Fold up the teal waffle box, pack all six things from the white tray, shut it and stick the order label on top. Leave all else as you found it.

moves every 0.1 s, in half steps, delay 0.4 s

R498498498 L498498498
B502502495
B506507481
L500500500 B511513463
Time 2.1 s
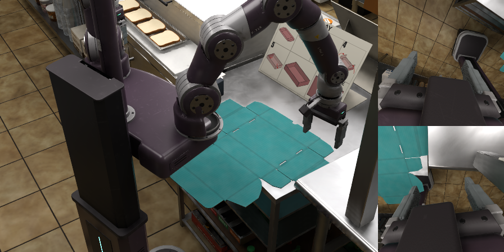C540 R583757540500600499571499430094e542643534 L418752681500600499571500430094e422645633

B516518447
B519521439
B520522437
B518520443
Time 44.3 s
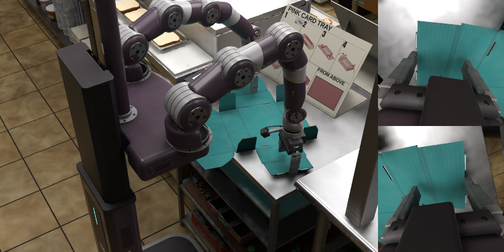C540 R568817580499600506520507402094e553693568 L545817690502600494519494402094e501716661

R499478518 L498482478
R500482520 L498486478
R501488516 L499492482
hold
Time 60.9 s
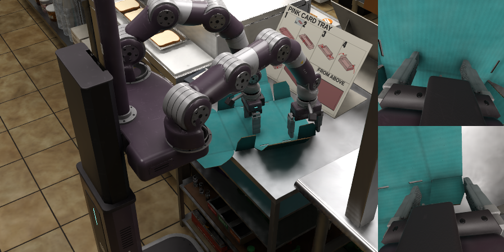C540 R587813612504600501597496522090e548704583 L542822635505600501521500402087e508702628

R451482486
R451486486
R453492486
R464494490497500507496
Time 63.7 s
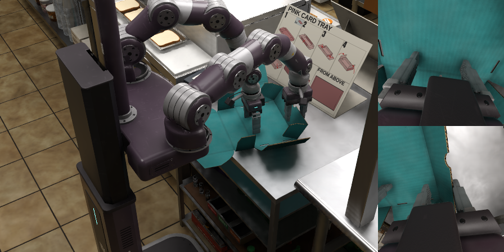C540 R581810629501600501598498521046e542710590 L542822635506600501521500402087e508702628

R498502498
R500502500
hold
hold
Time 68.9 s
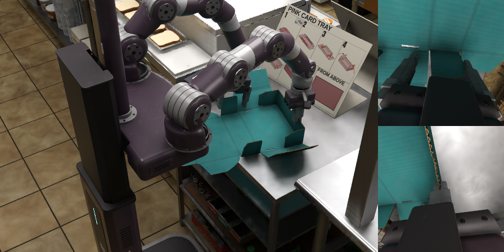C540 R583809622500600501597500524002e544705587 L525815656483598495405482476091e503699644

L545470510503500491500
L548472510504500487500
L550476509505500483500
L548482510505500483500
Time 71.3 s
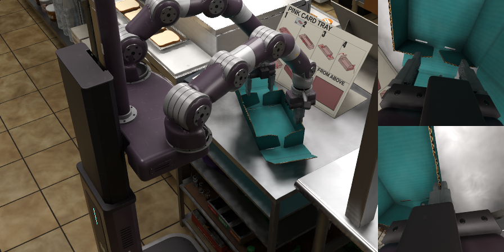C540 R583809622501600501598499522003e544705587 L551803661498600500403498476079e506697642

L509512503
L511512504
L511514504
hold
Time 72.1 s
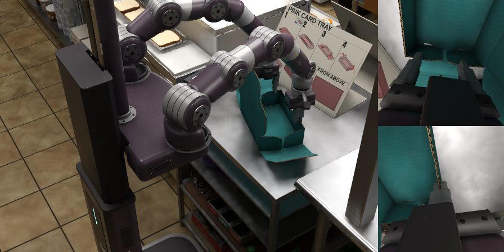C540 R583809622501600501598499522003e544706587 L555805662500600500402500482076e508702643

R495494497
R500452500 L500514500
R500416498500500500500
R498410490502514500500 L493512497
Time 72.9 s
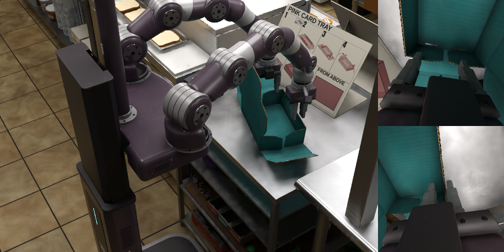C540 R582798621500600501597500523024e542694585 L557805663501600500402501482077e508702643

R492486453507570507505
R492486453505572507500
R491486451505570507503
R492484453507570507500
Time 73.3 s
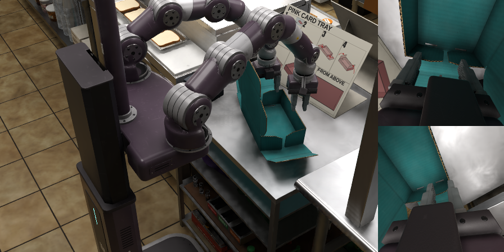C540 R581789616499600505600502493028e542686580 L557805663501600500402501482077e508701643

R492484453507570507500
R492486453505570507500
R493488450505568505500
R497490448505560505500
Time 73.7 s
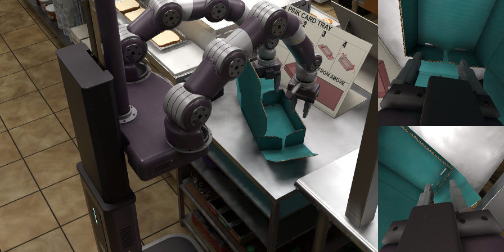C540 R579786604498599512579509440036e542676571 L557805663501600500402501482077e508702643

R500496443505550505493
R505508436505530503500
R510516429504514499491
R511522425504504499500
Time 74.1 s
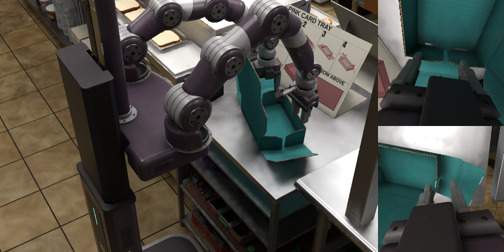C540 R578784595501599517545515412036e541671565 L557805663501600501402501482077e508702643

R511522427504500499500
R508514454
R503504483
hold
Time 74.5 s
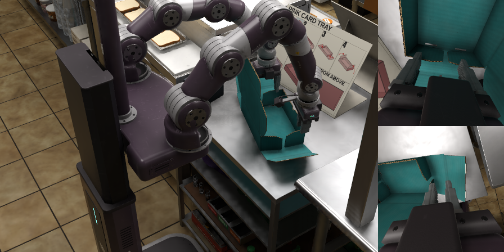C540 R579785582504598521521520404020e543669557 L557805663501600501402501482077e508702643

R496500503 L492512499
hold
hold
hold
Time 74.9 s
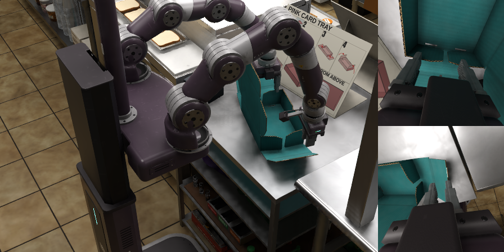C540 R581788572504597523521522405020e546671550 L557805663501600501402501482077e508702643

hold
hold
R496498501
hold
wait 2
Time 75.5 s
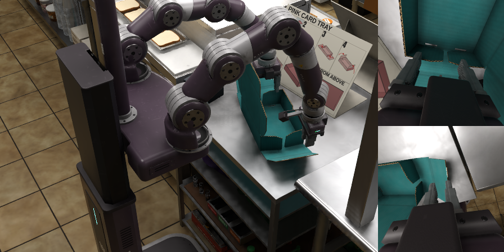C540 R581788572504597523521521405020e546671550 L557805663501600500402501482077e508701643

R503538481494502499480
R506578464490502500500
R505594469490502502500
R499586486494502503500
R497564505497500505500
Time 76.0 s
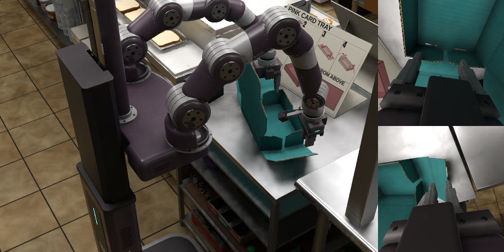C540 R581789572504597522521521405020e547673550 L557805663501600500402501482077e508702643

R494538521499500506509
R491500538501500508500
R489466551504500511508
R488450557507500515500
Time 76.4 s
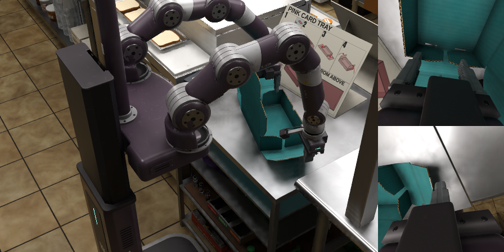C540 R582807567502599517520516403000e555687551 L557805663501600500402501482077e508701643

R489450561507500517513
R487458565509502519500
R484470570512502520512
R484488572515502518500
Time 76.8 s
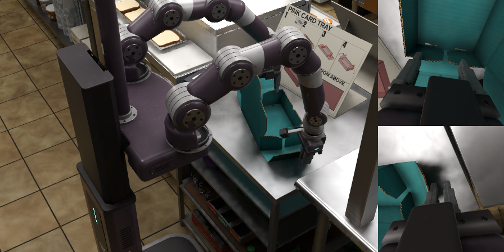C540 R580806575495598518518519404015e554686556 L557805663501600501402501482077e508701643

R486500570517502513508
R487512561518504509500
R487518553517504505506
R489522543515502503500
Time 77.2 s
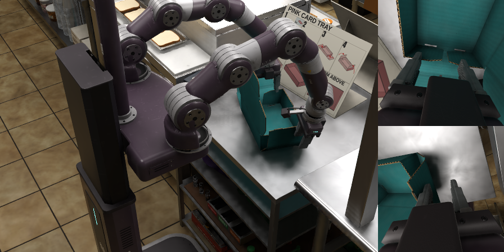C540 R578798588482595525515527405040e552685560 L557805663501600501402501482077e508701643

R492520534513502502500
R494512521
R496504511
hold
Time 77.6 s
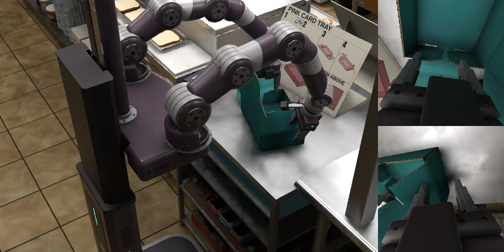C540 R575800600477591536511539409053e553691564 L557805663501600501402501482077e508701643

hold
L494514499498500502495
R497504505 L494514501498500502489
R495510519494498499500
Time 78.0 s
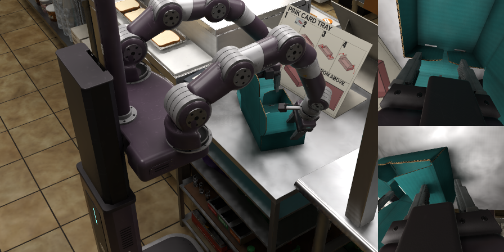C540 R574802603477589540510543410053e554693565 L557805662501600501402501482077e508701643

R493516532486496499500 L494512503
R493520532479496498497
R496520523477496496493
R498524511473494495500 L494514501
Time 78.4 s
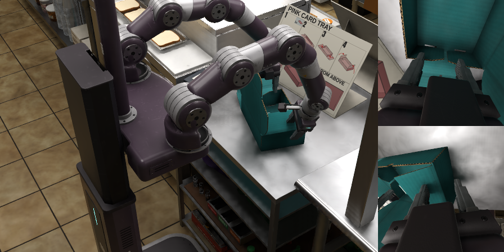C540 R574803604477589540510543410053e553693566 L557805662501600500402501482066e508702643

R498526502468494493500
R500532498468494493500
R501536496472494493497
R503542491475496494500
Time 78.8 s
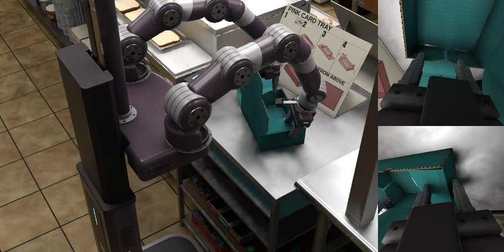C540 R574806609478594526513529405047e551697574 L557805663501600500402501483066e508702643

R502542489479496496490
R501530486
R501516486496500499490 L494514499
R501506486500500500486
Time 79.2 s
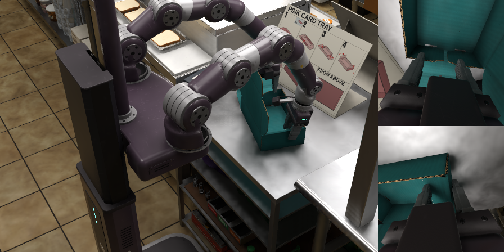C540 R574813609482598504518508402044e549704581 L557805663501600500402501483065e508702643

R500504488498500500490
R500504490496502499490
R499504492494502499490
R497504496494500499490
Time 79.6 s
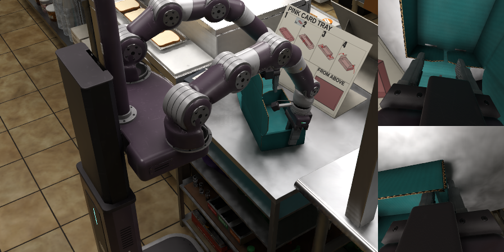C540 R575817607483599498520502402027e549707581 L557805663501600500402501483065e508702643

R498502498494500499491
R500500500500500500492 L500500500500500500500
R500500500502500500492
R498500502500500500493
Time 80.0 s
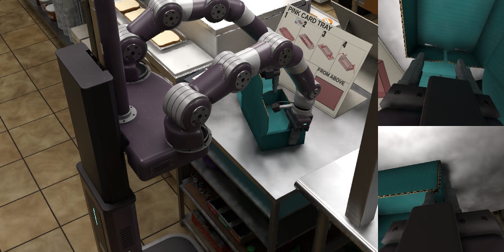C540 R575817605483599499520502402016e549707580 L557805663501600500402501483065e508702643

R498500502502500500493
R498500502504500501493
hold
R498504500502500502500 L496504499
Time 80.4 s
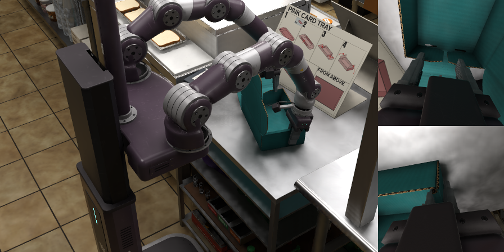C540 R575817605483599499520502402013e549706580 L557805663501600501402501483066e508701643

R498510500 L498508498
R498514500502500502500
R498514500502500502509
hold
hold
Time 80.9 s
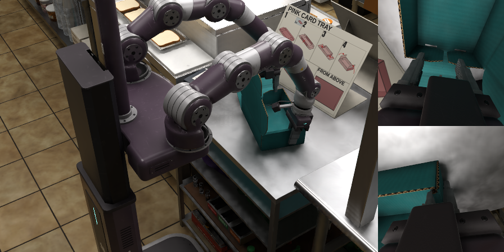C540 R575817605484599497520500402013e549707581 L557805663501600501402501483066e508702643

R498510500
R498510500
R496512501
R496512501
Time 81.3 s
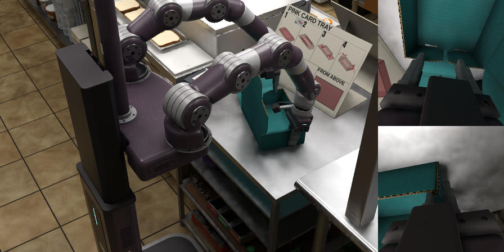C540 R575818605483599497520501402014e549708581 L557805663501600501402501483066e508702643

R496512501
R498512500
hold
R498508502
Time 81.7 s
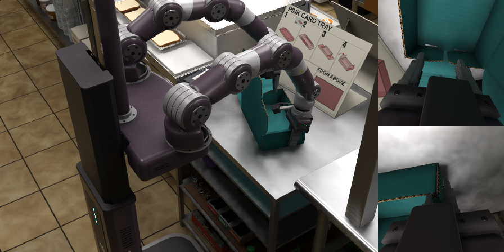C540 R575819605483599497520501402014e549709581 L557805663501600501402501483065e508702643

hold
R496506501
hold
R496506501502500502490
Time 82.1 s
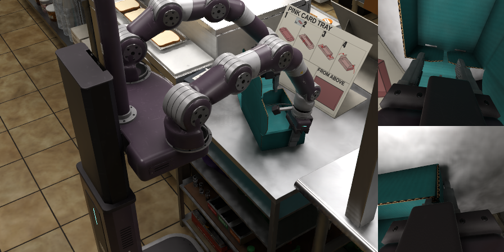C540 R575820605483599497520501402014e549710581 L557805663501600501402501483065e508702643

R498504500 L496476501
R498502502 L496434501
R498502500504500501500 L498412500498488500500
L494422499498474502494
R501500492502498500500 L490446502497456505500
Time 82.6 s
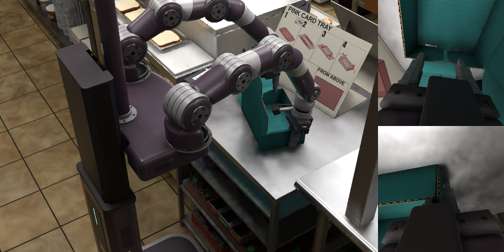C540 R575821605483599497520501402013e549710581 L557805663501600501402501483066e508700643

R507498482 L486470502495440505495
R516498465500492500500 L486484502495432505500
R521498449500486500500 L488488502495430505496
R521498437502480500500 L488486502493430505500
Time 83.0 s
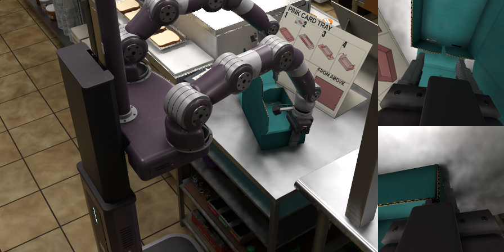C540 R576820606483599499520502402013e550710580 L556790663500600500404500470060e504690642

R519500434500476500500 L486486502493430505497
R511500439500474498500 L486488502495430505500
R503500451500476500500 L486490502495432505496
R496502466500480500500 L486488502495432505500
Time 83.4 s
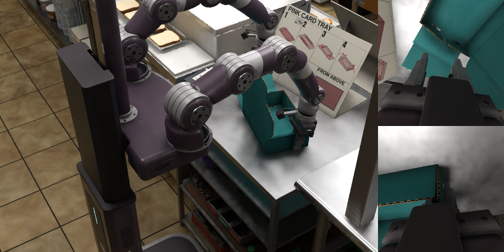C540 R579820598483599498527502404013e553708575 L554786664498600496430496428052e503688644

R493504483498486500500 L489488504495430505496
R493504493 L486490502495430505500
R493506497 L486490502494432503491
L475496498494442499500
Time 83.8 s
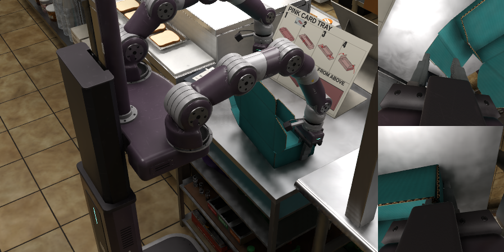C540 R582821587484599496543503410013e555707571 L552784665498600491469491405045e502686645

L460504491493452493488
R494508499 L442514484494464489500
L432520482495474485500
L447516485498486486500
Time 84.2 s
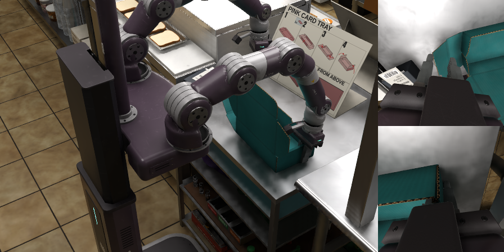C540 R581821585485599494548502412013e555706570 L549782666501599487519487403032e499684647

hold
L495502497500500500500
hold
hold
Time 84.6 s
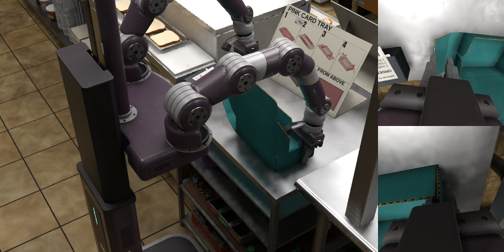C540 R581821585485599494548501412013e555706570 L539785663513598485544481413020e491677647

hold
L494532521505500503480
L489568539509500504500
L492586532507500505500
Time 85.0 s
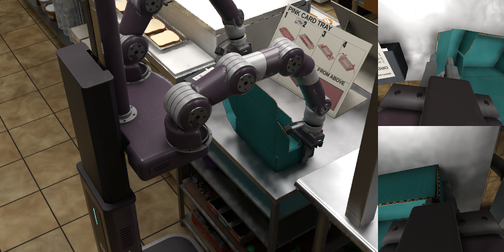C540 R581821585485599494548501412013e555706570 L536786662516598485546479414020e489676647

L498580511503500504508
L505550485495500507500
L514516465489500508512
L524484451484500511500
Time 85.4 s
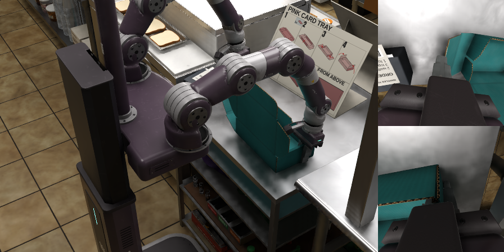C540 R581821585486599493548501413013e555706570 L534798668513598488546483413000e493684651

L528470440480500512512
L531470435477500510500
L532480431477498508512
R494508499 L533496433476498504500
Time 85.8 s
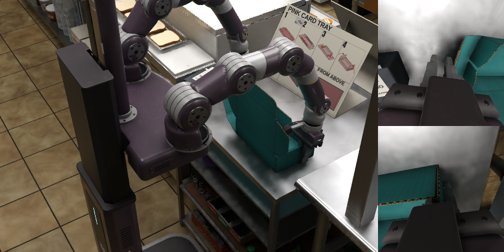C540 R581821585486599493548500412013e555706571 L537803662507598481547480414018e498690651

L529504438477498498508
L525512447481496495500
L520516456485496495505
L516520465489498494500
